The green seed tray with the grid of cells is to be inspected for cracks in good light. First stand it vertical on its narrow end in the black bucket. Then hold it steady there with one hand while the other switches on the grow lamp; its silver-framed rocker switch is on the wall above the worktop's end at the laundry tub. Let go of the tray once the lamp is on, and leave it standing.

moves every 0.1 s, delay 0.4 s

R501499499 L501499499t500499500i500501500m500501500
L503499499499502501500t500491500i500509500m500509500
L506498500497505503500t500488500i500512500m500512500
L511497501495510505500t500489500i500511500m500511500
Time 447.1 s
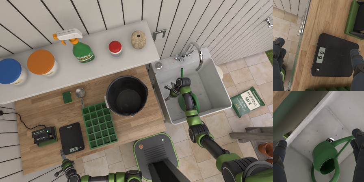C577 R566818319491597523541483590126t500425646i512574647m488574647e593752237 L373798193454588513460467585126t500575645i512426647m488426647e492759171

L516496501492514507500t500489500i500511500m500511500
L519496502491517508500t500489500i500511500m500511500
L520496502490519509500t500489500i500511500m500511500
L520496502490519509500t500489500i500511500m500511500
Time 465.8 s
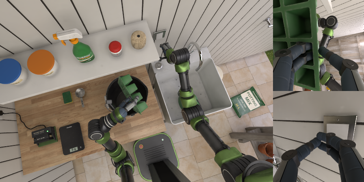C577 R541735376469550581482413547000t500496645i512505646m488505646e579731265 L496691282567529568549413489004t500508645i512486646m488489645e479754196

R497501507 L491525514493500496500
R498501507 L490524515493500496500
R498500507 L490524515492500496500
R498500506 L490523516492500496500
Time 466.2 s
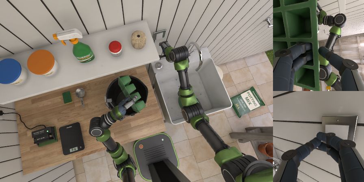C577 R540735379469550581482413547000t500496645i512505646m488505646e578729267 L494702286568530567546412493004t500508645i512486646m488489645e481756191

R498500506 L490520516493499496500
R498500505 L492516513494499496500
R499499504 L494511510
L497506505498500499500
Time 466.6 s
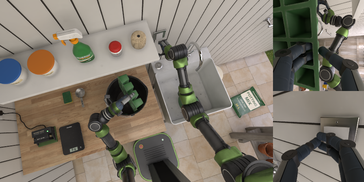C577 R539736382469550581482413547000t500496645i512505646m488505646e578727269 L490712292570533564542409501004t500508645i512486646m488489645e481756192

L499501501499500500500
hold
hold
hold
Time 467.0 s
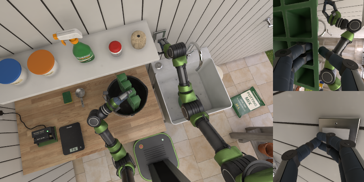C577 R538736384469550581482413547000t500496645i512505646m488505646e577725270 L487718297571534562537408508004t500508645i512486646m488489645e480755194

hold
hold
hold
R501499498
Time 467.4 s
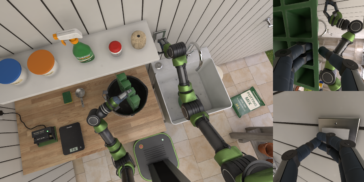C577 R538736384469550581482413547000t500496645i512505646m488505646e577725271 L487719298571535561537408509004t500508645i512486646m488489645e479755195

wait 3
L501500499
L501502499
L500504499501500499500
L500505498
L500506498501500499500
L500506498t500496498i500507497m500505498
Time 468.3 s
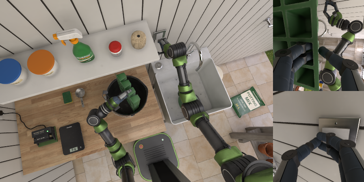C577 R539736384469550581482413547000t500496645i512505646m488505646e577725270 L487719298571535561537408509004t500508645i512486646m488489645e479755195

L500506498501500499500
L500506499
L501506499
L501505499
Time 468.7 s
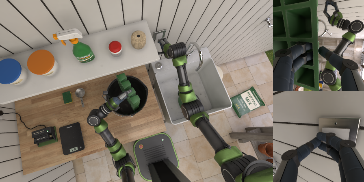C577 R538736384469550581482413547000t500496645i512505646m488505646e577725270 L487721297571533562536407508004t500508645i512486646m488489645e480755194

L501505499
L501506499
L501507499
L500498499t500491497m500504499
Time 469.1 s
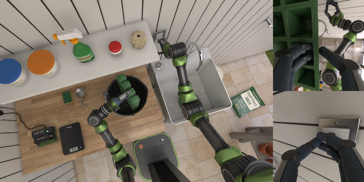C577 R538736384469550581482413547000t500496645i512505646m488505646e577725270 L486724297572532562535407508004t500509645i512487646m488489644e480756192

L500496499
Lm500503499
Lt500493497m500505498
Li500507498
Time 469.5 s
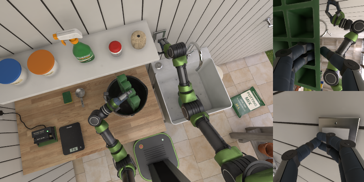C577 R539736384469550581482413547000t500496645i512505646m488505646e577725270 L487725297572532562535407507004t500511645i512488645m488491644e481756192

hold
Lt500492496i500508497m500507497
R501499500
R500499502 Lt500491496i500509496
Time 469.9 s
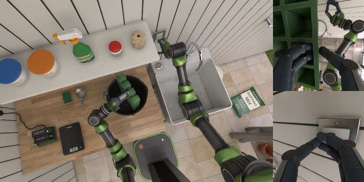C577 R538736384469550581482413547000t500496645i512505646m488505646e577725270 L486724298572532562535407508004t500509645i512486646m488489645e481756192

R500499503 Li500509497
R500499504
R500499504
R499498505
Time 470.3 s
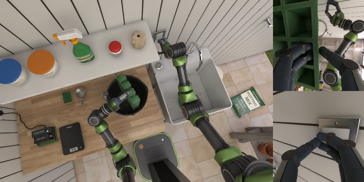C577 R538736385469550581482413547000t500496645i512505646m488505646e577725270 L486724297572532562535407508003t500509645i512487646m488489645e481756192

R499498505
R498499505
R499499505
R498500505
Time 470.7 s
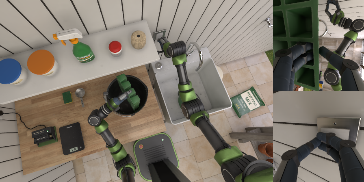C577 R538736386469550581482413547000t500496645i512505646m488505646e577723272 L486724298572532562535407508003t500509645i512487646m488490644e481756192

R498500507
R501500499i500499500
hold
Rt500502499
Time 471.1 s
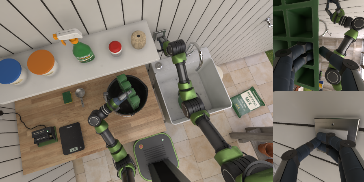C577 R538736388469550581482413547000t500496645i512505646m488503645e577721273 L487724297572532562535407507003t500509645i512487646m488490644e481756192

hold
Rm500499500
hold
R502499494
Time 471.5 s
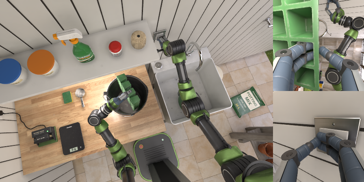C577 R538736389469550581482413547000t500496645i512505646m488504646e576721273 L486724298572532562535407508003t500509645i512487646m488490644e481756192

R504500486
R507500476
R509500469
R509499472
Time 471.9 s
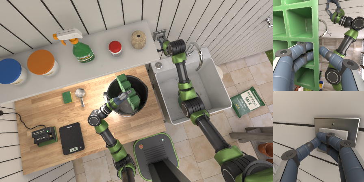C577 R538736388469550581482413547000t500496644i512505646m488505646e577721273 L486724297572532562535407508003t500509645i512487646m488490644e481756192

R506499482
hold
hold
hold
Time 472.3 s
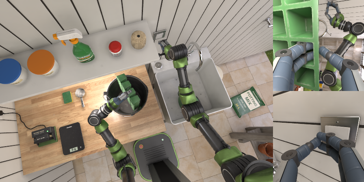C577 R540736380469550581482413547000t500496644i512505646m488505646e578727269 L487724297572532562535407508003t500509645i512487646m488490644e481756192

hold
R502499493 Lt500493498i500506498m500506498
R504499487t500495500i500504500m500505500 Lt500497499i500502499m500502499
R506499480t500482502i500516501m500517501 Lt500501500i500499500m500499500
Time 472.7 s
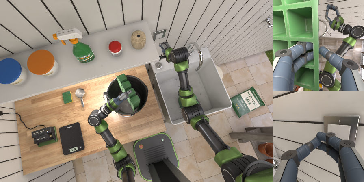C577 R541736377469550581482413547000t500496644i512505646m488505646e579730266 L487724297572532562535407508003t500509645i512487646m488490644e481756192

R508499475t500475501i500519500m500519500 Lt500502500i500498500m500498500
R509499472t500476500i500523500m500523500 Lt500503500i500497500m500497500
R509500471 Lt500504500i500496500m500496500
R509500471t500493500m500510500 Lt500514500i500487500m500487501
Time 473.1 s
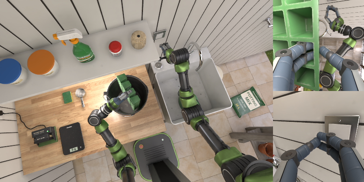C577 R541736375469550581482413547000t500494644i512506646m488506646e579731265 L487724297572532562535407508004t500509646i512487646m488489645e481756192

R509499472 L500499498t500520500i500481501m500481502
R508499476 L496498496i500482501m500485502
R506499481 L490496492m500491501
R503500489 L478491485t500504500i500493500
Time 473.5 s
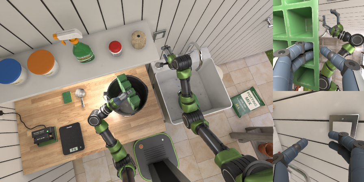C577 R544736365469550581482413547043t500469645i512529647m488529646e581737259 L487724297572532562535407508011t500513646i512483646m488486645e481756192

L467487478i500497500
L460482473i500500499m500499500
L459479472i500502500
L460477472i500504500
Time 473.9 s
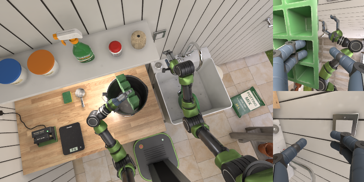C577 R547736357469550581482413547047t500467646i512532646m488532646e583742253 L484723296572532562535407508047t500532646i512465647m488470647e480756192

L462476473i500504500
L468479477i500503500
L477483483
L487490490
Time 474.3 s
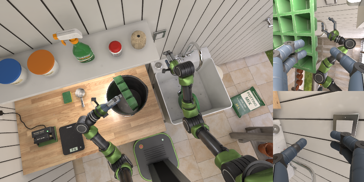C577 R546736357469550581482413547047t500467646i512532646m488532646e583742252 L470717287571532562535407508048t500532646i512465646m488469647e475755192

hold
R502499499
hold
hold
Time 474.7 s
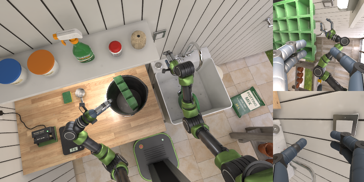C577 R546736357469550581482413547047t500467646i512532646m488532646e583742252 L459710280572532562535407508047t500532646i512468646m488469647e468753194

hold
hold
L502499499
hold
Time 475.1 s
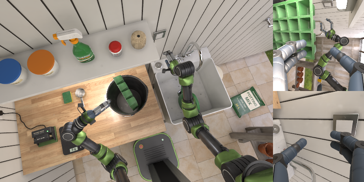C577 R547736357469550581482413547047t500467646i512532646m488532646e583742252 L458710280572532562536407508047t500532646i512468646m488469647e467752194

hold
hold
hold
hold
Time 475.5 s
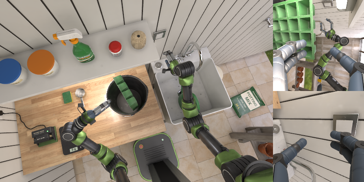C577 R547736357469550581482413547047t500467646i512532646m488532646e583742252 L458710280572532562535407508047t500532646i512468646m488469647e467752194

hold
hold
hold
hold
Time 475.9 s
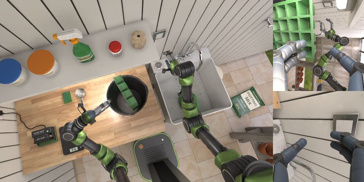C577 R547736357469550581482413547047t500467646i512532646m488532646e583742252 L458710280572532562535407508047t500532646i512468646m488469647e467752194

done
